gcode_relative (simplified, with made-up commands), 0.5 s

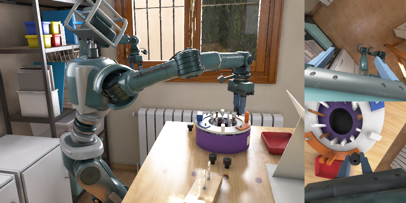R 503 -426 125, -1 0 -100, 16 99 0, 25. L 385 325 186, 0 0 -100, 0 -100 0, 110. Base. Camera -310 -1176 465, 46 85 -27, 88 -48 -3

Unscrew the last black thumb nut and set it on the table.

T1 G91 G1 X-0.3 Y0.3 Z57.4 A0.0 B0.0 C0.0 S17.7
